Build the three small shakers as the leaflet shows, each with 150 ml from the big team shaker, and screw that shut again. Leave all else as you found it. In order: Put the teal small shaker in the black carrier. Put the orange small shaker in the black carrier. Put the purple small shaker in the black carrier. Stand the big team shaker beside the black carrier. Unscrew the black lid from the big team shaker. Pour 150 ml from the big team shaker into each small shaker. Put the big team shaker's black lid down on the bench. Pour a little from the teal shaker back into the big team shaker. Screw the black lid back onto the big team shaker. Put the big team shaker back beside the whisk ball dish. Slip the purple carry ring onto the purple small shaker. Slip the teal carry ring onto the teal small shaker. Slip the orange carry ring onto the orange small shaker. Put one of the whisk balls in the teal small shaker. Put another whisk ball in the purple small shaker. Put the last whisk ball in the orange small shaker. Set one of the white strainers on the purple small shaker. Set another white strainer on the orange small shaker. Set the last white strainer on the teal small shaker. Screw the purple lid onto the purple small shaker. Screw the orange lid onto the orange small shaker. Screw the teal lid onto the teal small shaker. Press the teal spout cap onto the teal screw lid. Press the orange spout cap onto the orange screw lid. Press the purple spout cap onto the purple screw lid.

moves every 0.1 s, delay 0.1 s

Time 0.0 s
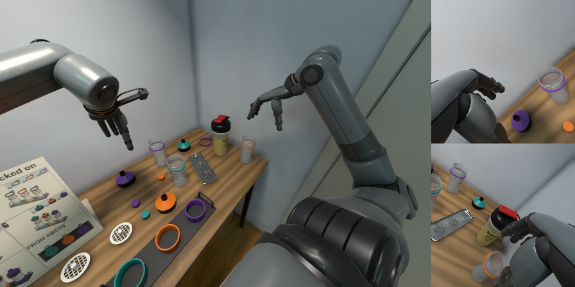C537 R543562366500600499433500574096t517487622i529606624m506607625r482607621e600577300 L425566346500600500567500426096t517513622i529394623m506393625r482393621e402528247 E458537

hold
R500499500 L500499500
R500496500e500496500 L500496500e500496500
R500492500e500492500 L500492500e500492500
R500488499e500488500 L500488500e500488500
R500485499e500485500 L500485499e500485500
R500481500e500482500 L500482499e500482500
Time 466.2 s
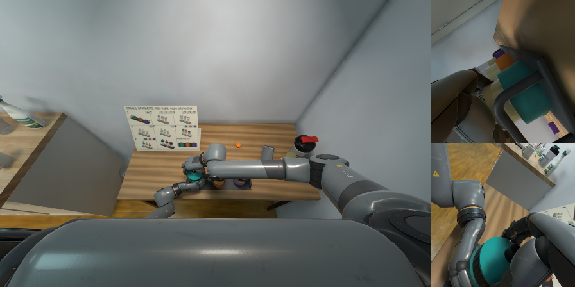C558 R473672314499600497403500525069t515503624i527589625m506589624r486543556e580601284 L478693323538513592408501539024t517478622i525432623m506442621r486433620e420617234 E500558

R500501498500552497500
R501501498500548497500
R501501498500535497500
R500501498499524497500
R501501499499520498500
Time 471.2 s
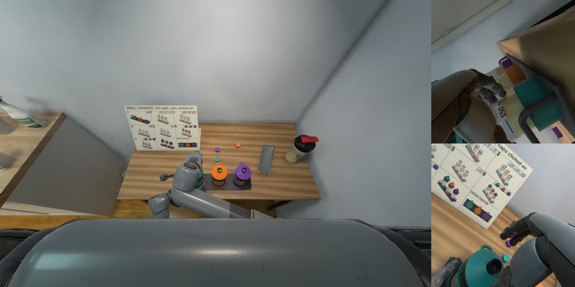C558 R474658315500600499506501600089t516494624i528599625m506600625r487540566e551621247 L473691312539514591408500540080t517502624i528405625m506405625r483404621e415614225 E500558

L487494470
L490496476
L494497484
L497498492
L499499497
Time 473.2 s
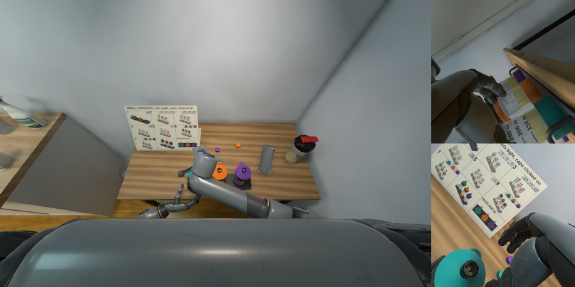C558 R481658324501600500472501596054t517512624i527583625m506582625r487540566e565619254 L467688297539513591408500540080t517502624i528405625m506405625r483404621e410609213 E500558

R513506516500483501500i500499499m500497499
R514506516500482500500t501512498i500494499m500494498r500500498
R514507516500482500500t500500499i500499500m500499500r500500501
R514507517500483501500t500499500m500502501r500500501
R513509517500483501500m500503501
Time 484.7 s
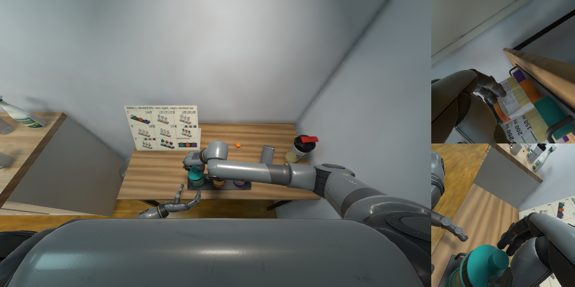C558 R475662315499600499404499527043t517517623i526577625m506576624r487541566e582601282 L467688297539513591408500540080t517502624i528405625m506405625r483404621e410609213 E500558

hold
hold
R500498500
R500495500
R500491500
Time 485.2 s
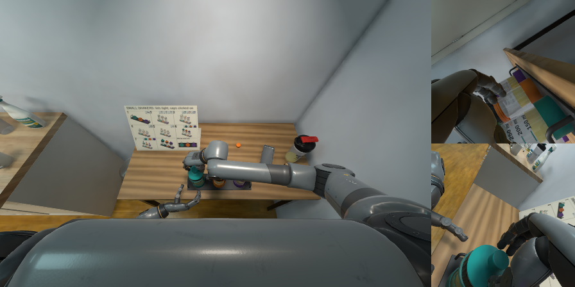C558 R475661315499600499404499527043t517517623i526577625m506576624r487541567e582601282 L467688297539513591408500540080t517502624i528405625m506405625r483404621e410609213 E500558

R500487500
R500487500
hold
R500498500
hold
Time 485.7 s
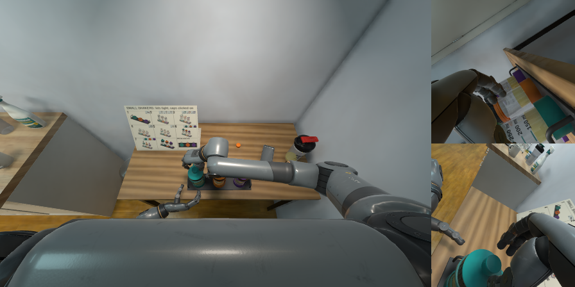C558 R475656315499600499404499527043t517517623i526577625m506576624r487541567e583600283 L467688297539513591408500540080t517502624i528405625m506405625r483404621e410609213 E500558

hold
L494498495496498502500
L487495490491496504500
L482494485487494505500
L479493483485492505500
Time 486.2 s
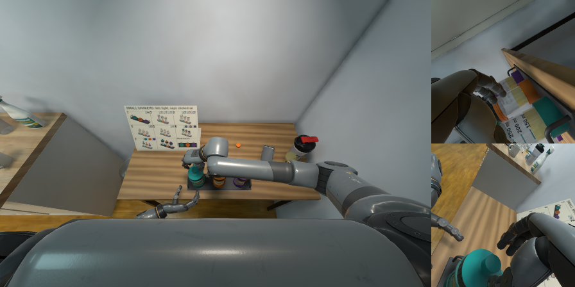C558 R475656315499600499404500527043t517517623i526577625m506576624r487541567e583600283 L464687295536521591407500537080t517502624i528405625m506405625r483404621e408605209 E500558

L478494482485492505500
L479495483484492504500
L478495484484492504500
L478496484484492504500
L478498483484493503500
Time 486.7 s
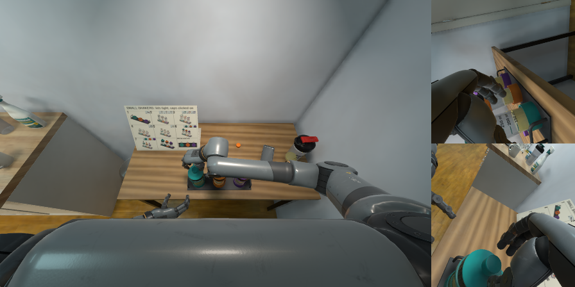C558 R475656315499600499404499527043t517517623i526577625m506576624r487541567e583600283 L452685286520550584403500523080t517502624i528405625m506405625r483404621e399592200 E500558

L478499483484493502500
L478499484484492502500
L477500485484492502500
L477502485483492502500
L478503484483492501500
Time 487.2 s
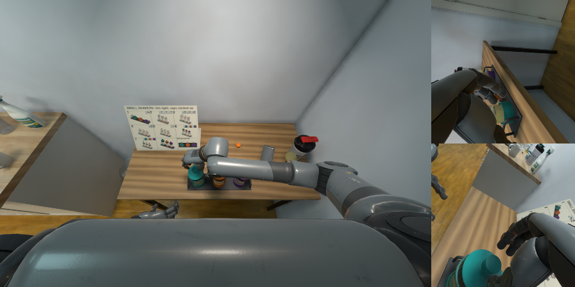C558 R475656315499600499404499527043t517517623i526577625m506576624r487541567e583600283 L439686276506574567400501508080t517502624i528405625m506405625r483404621e389579200 E500558

L478503484484493500500
L477504485483493500500
L477505486483492500500
L477506485483492499500
L477507484483492498500
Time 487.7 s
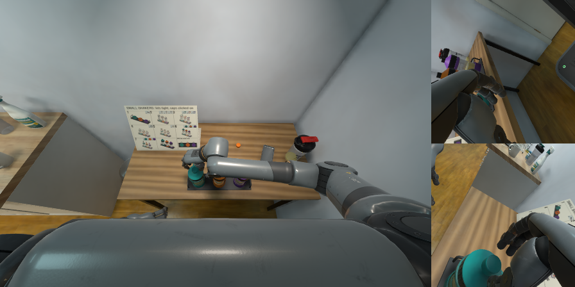C558 R475656315499600499404499527043t517517623i526577625m506576624r487541567e583600283 L426688267497592540400500493080t517502624i528405625m506405625r483404621e380569209 E500558

L476508485484492498500
L476510485484493498500
L477510486484493497500
L480508489487494497500
L486506491490496498500
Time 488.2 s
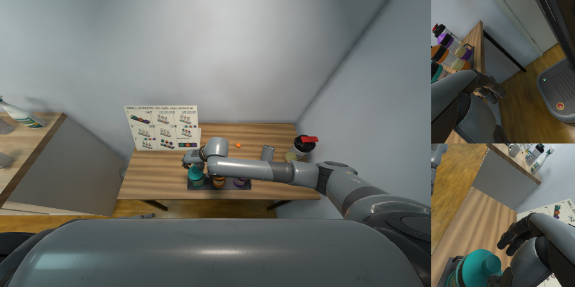C558 R475656315499600499404499527043t517517623i526577625m506576624r487541567e583600283 L413694258498600509402500479080t517502624i528405625m506405625r483404621e374564222 E500558

L493503495494498499500
hold
hold
hold
B501500500
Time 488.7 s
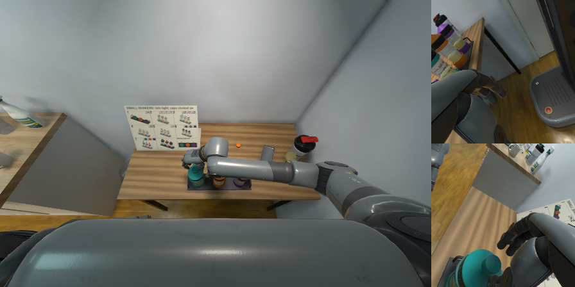C558 R475656315499600499404500527043t517517623i526577625m506576624r487541567e583600283 L409695255500600500403500475080t517502624i528405625m506405625r483404621e374565226 E500558

L500500500 B509500500
B522500500
B531500500
B528500500
B516500500
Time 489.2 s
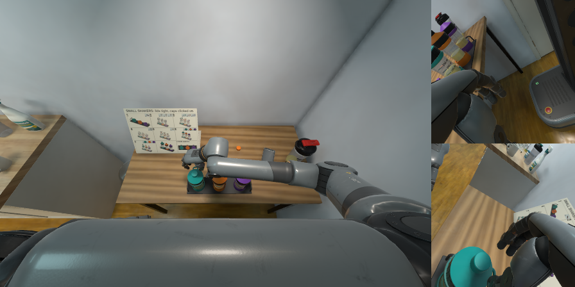C557 R475656316499600500404499527043t517517623i526577625m506576624r487541567e583600285 L410695256500600500403500475080t517502624i528405625m506405625r483404621e374565227 E500558

hold
hold
hold
hold
hold
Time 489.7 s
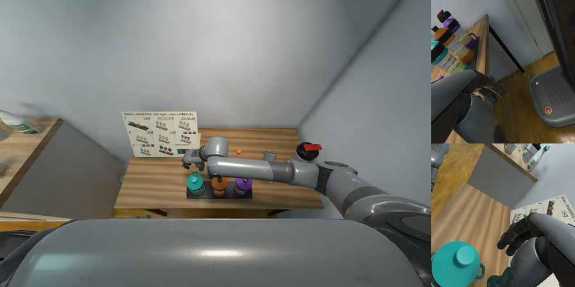C557 R475656316499600499404499527043t517517623i526577625m506576624r487541567e583600285 L410695256500600500403500475080t517502624i528405625m506405625r483404621e374565228 E500558

hold
hold
hold
hold
R511502505500504500500t500498500i500501500m500502500
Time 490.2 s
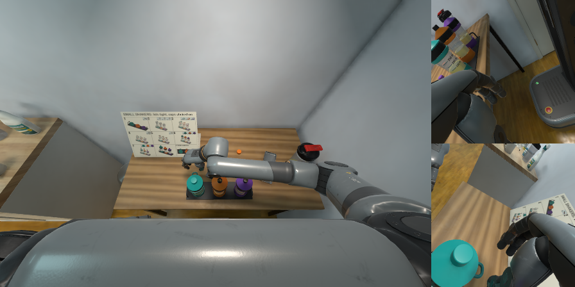C558 R475656315499600499404500527043t517517623i526577625m506576624r487541567e583600283 L410695255500600500403500475080t517502624i528405625m506405625r483404621e374565225 E500558

R524507516500508500500t500497500i500503500m500503500
R533512525500511500500
R538515529500513500500
R539516530500513500500
R538517528500513500500
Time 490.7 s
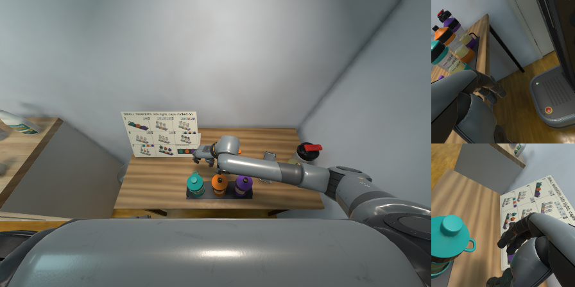C558 R488661324499600499409500541048t517515623i526579625m506579625r487541567e590599277 L409695255500600500403500475080t517502624i528405625m506405625r483404621e374565225 E500558

R538519528501513499500
R537521529501513499500
R537523529500513500500
R536524528500513500500
R536524527501513499500
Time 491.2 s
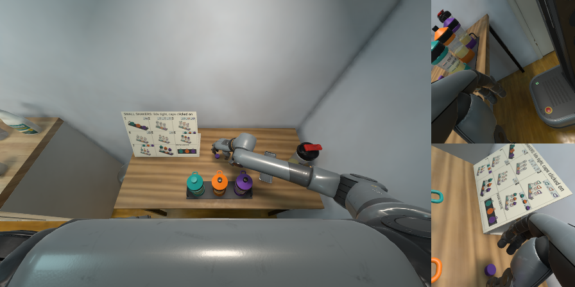C558 R508672341499600499422500562048t517514623i526579625m506579625r487541567e595599273 L410695255500600500403500475080t517502624i528405625m506405625r483404621e374565226 E500558

R535525526501512499500
R534526526500512500500
R534527527500512500500
R534528527501512499500
R533527525501512499500
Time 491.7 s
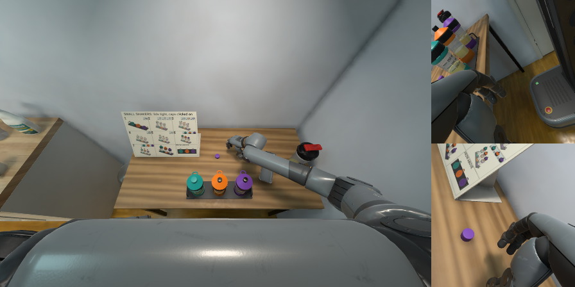C558 R527686356500600499439500579048t517514623i526579625m506579625r487541567e592602272 L410695255500600500403500475080t517502624i528405625m506405625r483404621e374565226 E500558

R525524518501509500500
R516519512501505500500
R507510506500503500500
hold
R499500500
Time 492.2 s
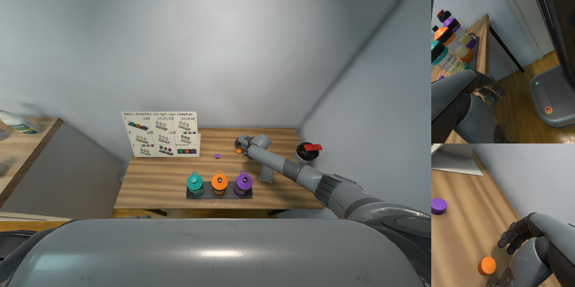C558 R539697365500600500451500587048t517514623i526579625m506579625r487541567e586605275 L409695255500600500403500475080t517502624i528405625m506405625r483404621e374565225 E500558

hold
R500502501
R498510504
R496518508
R496518506
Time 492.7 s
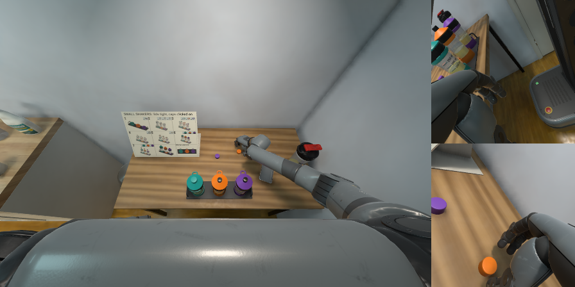C558 R538700366500600499451500587048t517514623i526579625m506579625r487541567e581605278 L409695255500600500403500475080t517502624i528405625m506405625r483404621e374565226 E500558

R499513502
R500509500
R501507500
R501506500
R500506500
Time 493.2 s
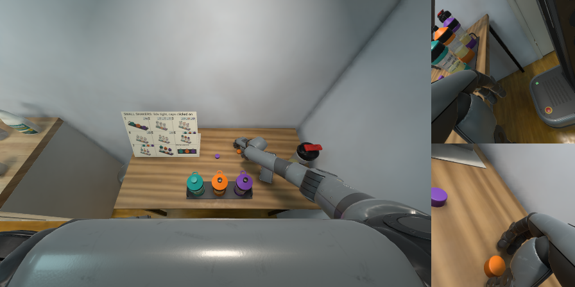C558 R538706367500600500451500587048t517514623i526579625m506579625r487541567e576606279 L410695255500600500403500475080t517502624i528405625m506405625r483404621e374565226 E500558

hold
hold
hold
hold
Ri500502500
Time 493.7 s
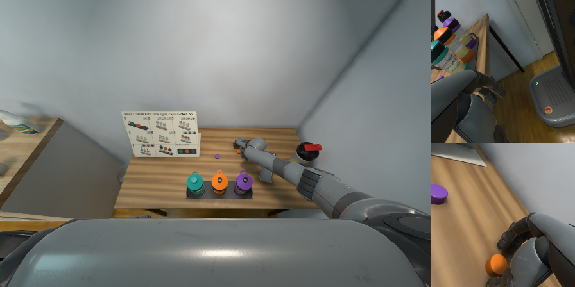C558 R538707368500600500451500587048t517514623i526578625m506579625r487541567e575606280 L410695255500600500403500475080t517502624i528405625m506405625r483404621e374565226 E500558

hold
hold
Rt500506500i499494500m500494500
Rt500512500i499489500m500489500
Rt500512500i499488500m500488500
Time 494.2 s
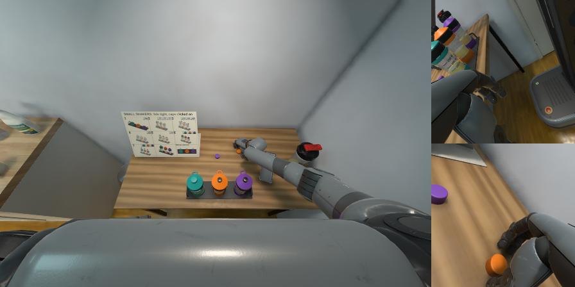C558 R538707368499600500451500587046t517515623i526578625m506578625r487541567e575606280 L410695255500600500403500475080t517502624i528405625m506405625r483404621e374565226 E500558

R501501499t500510500i499487500m500488500
Rt500510500m500490500
Rt500497500i500499499m500495500
Rt501505499i499493498m500498499
Rt502519494i499487496m500493496r500500498
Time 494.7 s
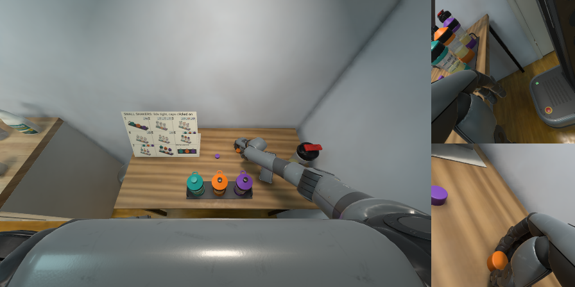C558 R538707368499600500451500587023t516526624i525567626m506562625r487541567e575606280 L410695255500600500403500475080t517502624i528405625m506405625r483404621e374565226 E500558

Rt504532487i498481494m500488493r500500497
Rt505536485i498480493m500487493
Ri498479493m500487494r500500497
Ri498478493r500500497
Ri498478492
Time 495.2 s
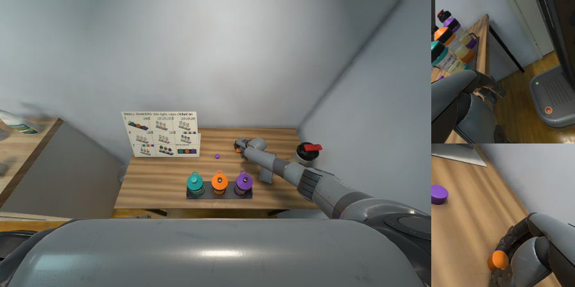C558 R538707367500600500451500587018t516529623i525566625m506560623r487541563e575606280 L410695255500600500403500475080t517502624i528405625m506405625r483404621e374565226 E500558

Rr500500497
hold
R499495497500498499500
R496482493500496499500r500501498
R492471485500493500500t505526491i498481494m500489496r500501498
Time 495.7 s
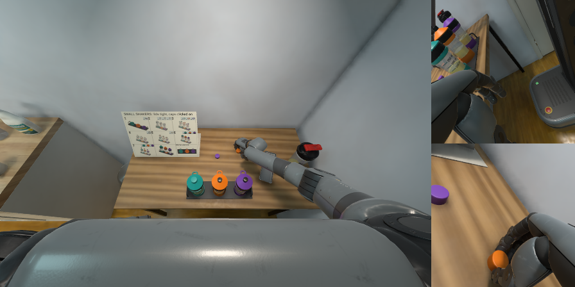C558 R538706367500600500450500587018t516529623i525566625m506560624r487541559e576606279 L410695255500600500403500475080t517502624i528405625m506405625r483404621e374565225 E500558

R487467474500488500500t505525491i498482494m500490496r500501498e540487488
R482467466500484500500t505528489i498480493m500489495r500501498e539482491
R480467463500482501500t505532487i498478492m500488494r500501499
R480468463499482501500t505533486i498477492m500487493
R480469464499482500500
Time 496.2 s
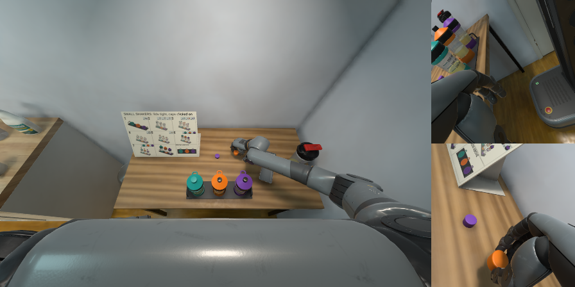C558 R529687351500600501429499570018t517529623i525566625m506560624r486542556e598597273 L409695255500600500403500475080t517502624i528405625m506405625r483404621e374565226 E500558

R480469464499482500500
R480469463499482500500
R480469463499482500500
R480469463499482501500
R480471462498482500500
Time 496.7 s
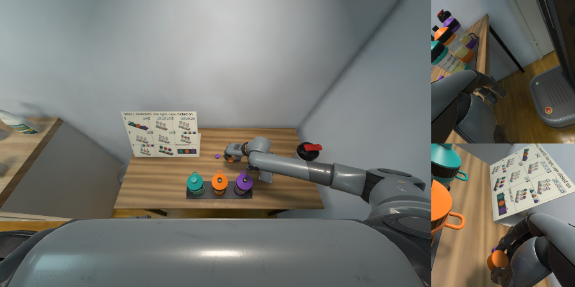C558 R519672333501600501411500546018t517529623i525566625m506560624r486543556e606588273 L409695255500600500403500475080t517502624i528405625m506405625r483404621e374565226 E500558

R479471462499482500500
R479472463499482500500
R479473463499482500500
R482480466499483500500
R486490474499487500500
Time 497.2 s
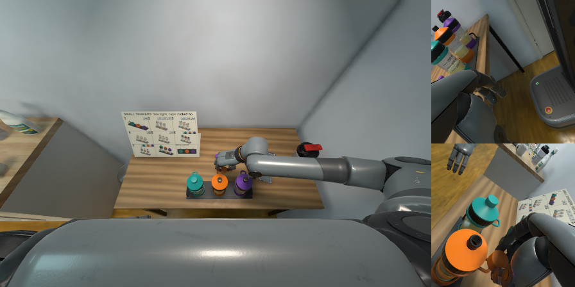C558 R509657312500600501401500514018t517529623i525566625m506560624r486543556e610579277 L410695255500600500403500475080t517502624i528405625m506405625r483404621e374565226 E500558

R491497484499492500500
R496499494t504530488i498478492m500489495
Rt503523492i499482494m500492496
hold
hold
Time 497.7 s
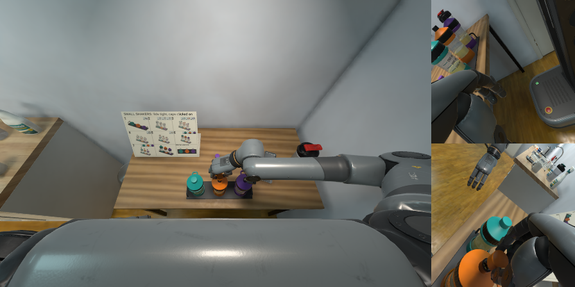C558 R504654304500600500400500501018t516528623i525566625m506560624r486543556e609578279 L410695255500600500403500475080t517502624i528405625m506405625r483404621e374565225 E500558

R500503498500500501500t504523492
R500507496
R501508496500500501500
R501507499
R500505500
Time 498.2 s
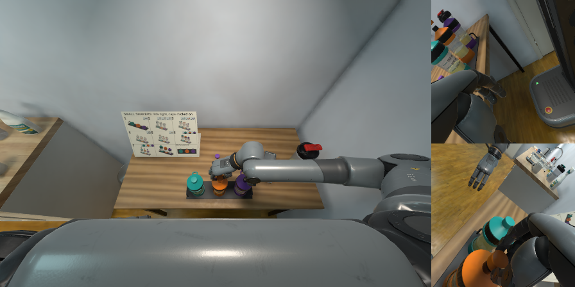C558 R505656303499600500400499501019t517528623i525566625m506560624r486543556e609580278 L410695255500600500403500475080t517502624i528405625m506405625r483404621e374565226 E500558

hold
R500500500
hold
R500500500
R500502500
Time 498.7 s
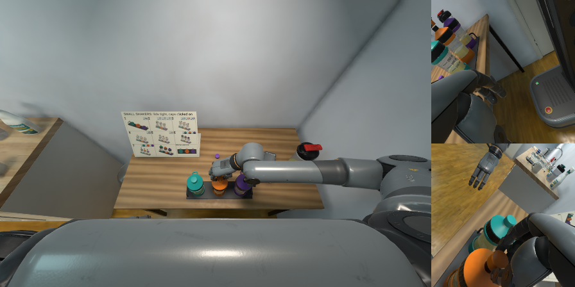C558 R504657303499600500400499501019t517528623i525566625m506560624r486543556e609580278 L410695255500600500403500475080t517502624i528405625m506405625r483404621e374565225 E500558

R500505501
R500506500
R500505500
R500505500m500493497
R500505500
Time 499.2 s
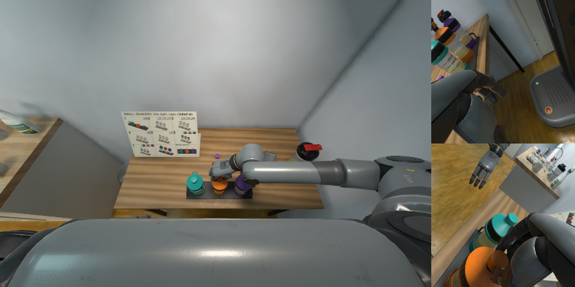C558 R504660303499600500400499501019t517528623i525566625m506560624r486543556e608581278 L410695255500600500403500475080t517502624i528405625m506405625r483404621e374565225 E500558

R500504500
R501503500
R501504499
R501505499t504527490i498480493m500491496
R501506500t504530489i498479493m500490496
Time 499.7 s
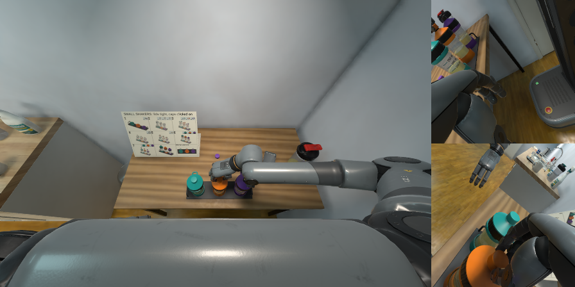C558 R504661303498600500400498501019t517528623i525566625m506560624r486543556e608582278 L410695255500600500403500475080t517502624i528405625m506405625r483404621e374565226 E500558

R501507500t505533487i498477492m500488495
R501508500
R500500501500500500500t505533486
R501500500m500489495
hold
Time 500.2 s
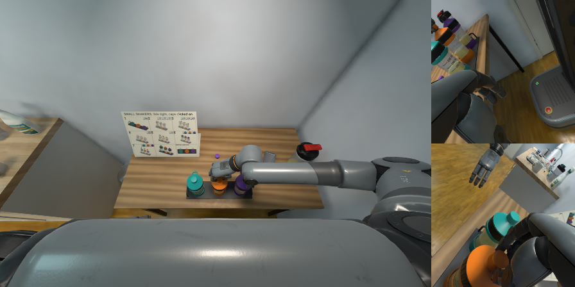C558 R504661304498600500400498501018t516528623i525566625m506560624r486543556e607582278 L409695255500600500403500475080t517502624i528405625m506405625r483404621e374565226 E500558

hold
R501501500500500499500
hold
Rt505530489i498479493m500490496
R501501500t502514496i499490497m500495498
